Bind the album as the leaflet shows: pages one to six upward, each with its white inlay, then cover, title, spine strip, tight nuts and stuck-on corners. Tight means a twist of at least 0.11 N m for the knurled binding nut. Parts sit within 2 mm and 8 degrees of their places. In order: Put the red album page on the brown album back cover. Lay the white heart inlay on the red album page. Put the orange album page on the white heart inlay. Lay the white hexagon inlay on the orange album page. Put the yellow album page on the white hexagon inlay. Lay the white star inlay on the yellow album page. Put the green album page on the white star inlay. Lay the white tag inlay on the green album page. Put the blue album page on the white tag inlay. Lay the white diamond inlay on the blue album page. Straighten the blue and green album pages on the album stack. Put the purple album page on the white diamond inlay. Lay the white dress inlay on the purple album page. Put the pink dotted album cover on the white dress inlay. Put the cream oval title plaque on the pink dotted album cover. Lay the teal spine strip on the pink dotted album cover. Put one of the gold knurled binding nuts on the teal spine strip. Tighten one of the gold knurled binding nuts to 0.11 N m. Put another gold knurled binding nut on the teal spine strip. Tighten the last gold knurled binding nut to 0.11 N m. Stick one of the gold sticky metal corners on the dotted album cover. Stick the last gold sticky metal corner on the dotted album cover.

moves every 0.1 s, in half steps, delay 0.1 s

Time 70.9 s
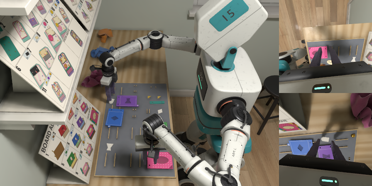C545 R461753494500600500526500597048e524682535 L514738381500600500400500493032e564675324

hold
hold
hold
R500522497
R499542494500502500500
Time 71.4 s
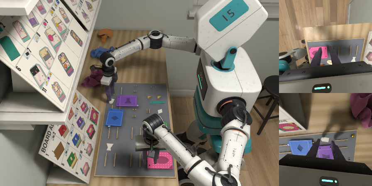C545 R461755494500600500526500597048e524683535 L514738381500600500400500493032e564675324

R499544494
R500532497
R501520498
R500510500500500500500
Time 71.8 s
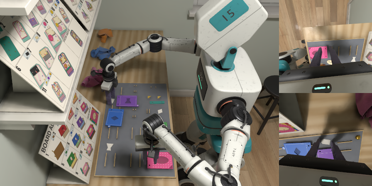C545 R461762494500600500527500596048e524687534 L514738381500600500400500493032e564675324

R500504500
R500502500500500500493
hold
hold
hold
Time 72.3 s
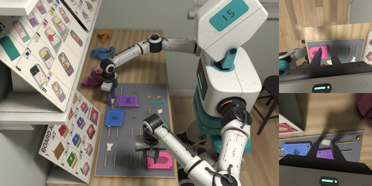C545 R461763494500600500527500596048e524687534 L514738381500600500400500493032e564675324

hold
hold
R500500500500500500493
hold
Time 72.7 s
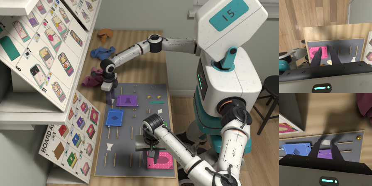C545 R461763494500600500527500596039e524687534 L514738381500600500400500493032e564675324

R500500500500500500492
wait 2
R500474500
R505450496500502500500e499470504 Le500500500
R530454475500516500500e501470516
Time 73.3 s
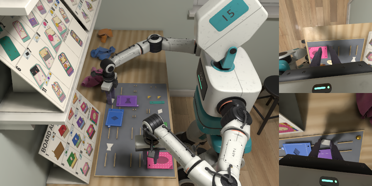C545 R461761494500600500527500596039e524687534 L514738381500600500400500493032e564675324

R559470451501534498500e506478516
R579478436500544500500e506482519
R591480427498550499500e503482510
R596482423500554497500
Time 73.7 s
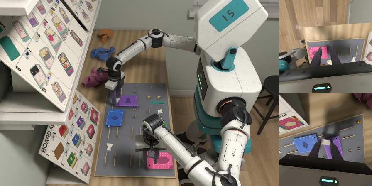C545 R475752482499600500551500586039e525680539 L514738381500600500400500493032e564675324

R596488419500554497500
R598494417500554497500
R598498420498554499500
R598502420498554499500
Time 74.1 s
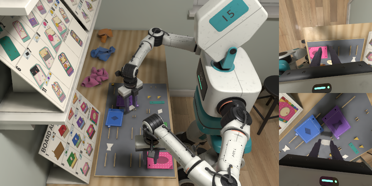C545 R496750465499600500582500558039e524678534 L514738381500600500400500493032e564675324

R595508420500554497500e489494446
R595516420500554497500
R593518424498552499500
R577518436498544499500
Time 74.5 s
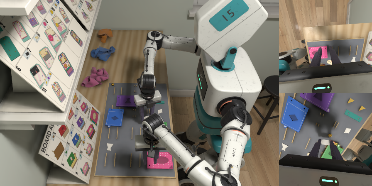C545 R515752450500600500597500526039e522678524 L514738381500600500400500493032e564675324

R555516453500534500500
R534512473500520500500
R519506487498510499500
R506506495
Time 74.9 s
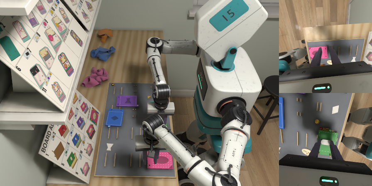C545 R528755439499600500600501500039e522679513 L514738381500600500400500493032e564675324

R501510498
hold
hold
hold
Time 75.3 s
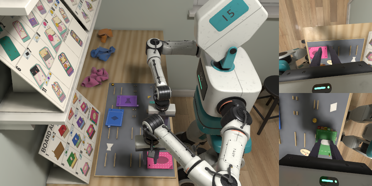C545 R529756438500600500600500498039e522681513 L514738381500600500400500493032e564675324

hold
R497502500
hold
R500500500
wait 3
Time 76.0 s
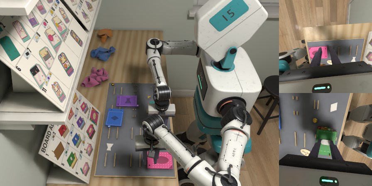C545 R529757438500600500600500498039e522681513 L514738381500600500400500493032e564675324

R500498500
R501496498502498501500
hold
R500500500500498500500
hold
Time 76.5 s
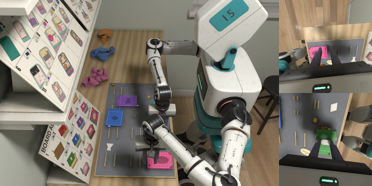C545 R529756438500600500600500500039e522680512 L514738381500600500400500493032e564675324

R500502500500500500510
R500502500500500500508
hold
hold
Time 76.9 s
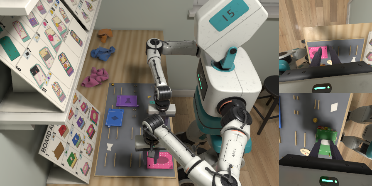C545 R529756438500600500600500500045e522680512 L514738381500600500400500493032e564675324

hold
R500496500
R500490500
R500486500
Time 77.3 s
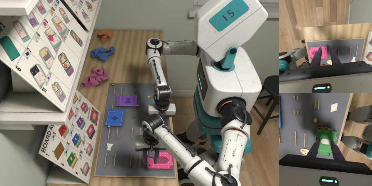C545 R529755438500600500600500500047e522680513 L514738381500600500400500493032e564675324

R500486500
R500490500
hold
R500500500
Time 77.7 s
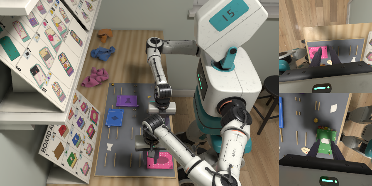C545 R529753438500600500600500500047e522679513 L514738381500600500400500493032e564675324

hold
R497500500500504500540e500492503
R484496508500524500540
R467490519500550500540
R449486530500580500540
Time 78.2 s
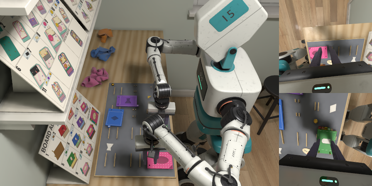C545 R527753439500600500599500487060e522678515 L514738381500600500400500493032e564675324

R435484540500602500526
R428484543500610500500e504484537
R427486541500612500500e504484532
R427490541500612500500e503492527
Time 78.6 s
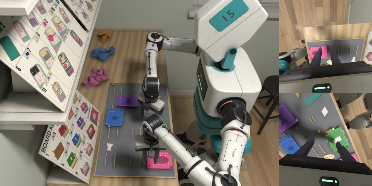C545 R514750447500600500570500429096e522676521 L514738381500600500400500493032e564675324

R428494543500612500500e504492525
R428496543502612501500
R428498543502612501500
R428502543499612502500
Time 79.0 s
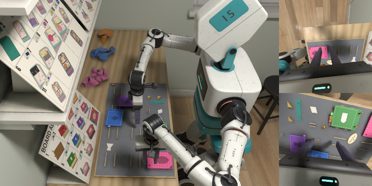C545 R496748457500600500480500402096e523674527 L514738381500600500400500493032e564675324

R428506543499612502500e500502507
R427508541502612501500e500500497
R429508538502610501500e499502492
R439510535500596503500e499506494
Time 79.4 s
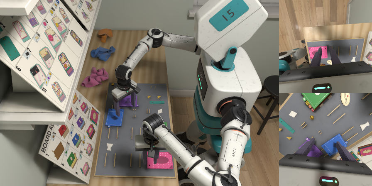C545 R482749465501600500418501442096e523675528 L514738381500600500400500493032e564675324

R450510529500576503500e499504492
R466506520499554502500
R478504511500534500500
R488504506502518501500
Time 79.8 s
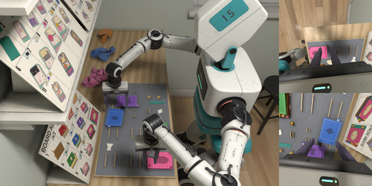C545 R471751472500600500400500502096e522676525 L514738381500600500400500493032e564675324

R496502502
hold
R499500502500500500500
hold
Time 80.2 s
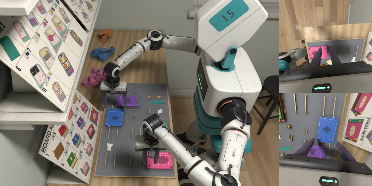C545 R469751472500600500400500507096e522676525 L514738381500600500400500493032e564675324

hold
hold
R501520498
R500540497
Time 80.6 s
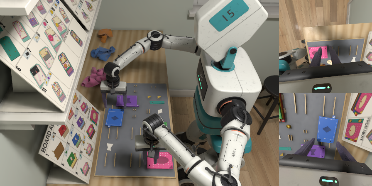C545 R469753472500600500400500508096e522677525 L514738381500600500400500493032e564675324

R498542499
R500532500499500502500
R501520498
R500510500
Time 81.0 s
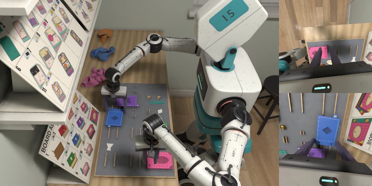C545 R469760472500600500400500508096e522681525 L514738381500600500400500493032e564675324

R500506500
R500504500500500500492
hold
hold
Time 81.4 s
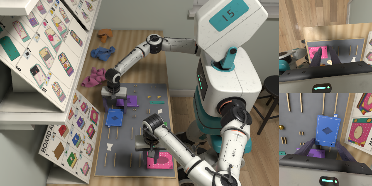C545 R469761472500600500400500508093e522682525 L514738381500600500400500493032e564675324

hold
R500498500500500500488
hold
hold
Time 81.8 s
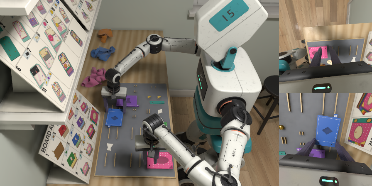C545 R469761472500600500400500508088e522682525 L514738381500600500400500493032e564675324

R500500500
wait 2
R500482500
R502464497500496500500
R518464481500466500500
R537476465500432500500e500482497
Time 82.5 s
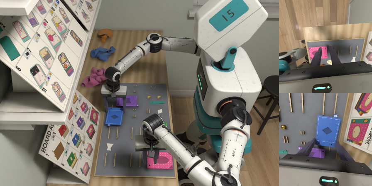C545 R470756471499600500400499503088e522679525 L514738381500600500400500493032e564675324

R549480451500410500500e500480493
R556482444501398498500
R560482442501392498500
R559486441500392497500
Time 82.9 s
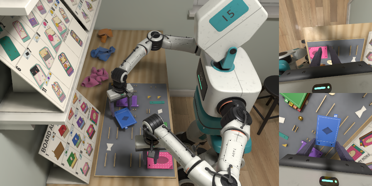C545 R481752461499600500423500437088e522676523 L514738381500600500400500493032e564675324

R557488443500392497500e498494474
R559490441500392500500e500490473
R560492442500392500500e499496470
R560496442500392500500e498504464
